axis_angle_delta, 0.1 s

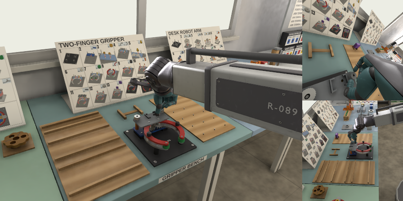R 692 -10 66, -1 0 -100, 67 -74 -1, 11, tips 18 27 104, 18 69 105, 6 36 86, -8 31 78, -18 32 70. Base. Camera 83 401 510, 75 -45 -48, -49 -87 5

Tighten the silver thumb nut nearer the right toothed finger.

position: 0.0 -0.2 0.1; rotation: 0.01 -0.04 1.00 25.4; thumb: 0.0 0.0 0.0; index: 0.0 0.0 0.0; middle: 0.0 0.0 0.0; ring: 0.0 0.0 0.0; little: 0.0 0.0 0.0
base: 0.0 0.0 0.0
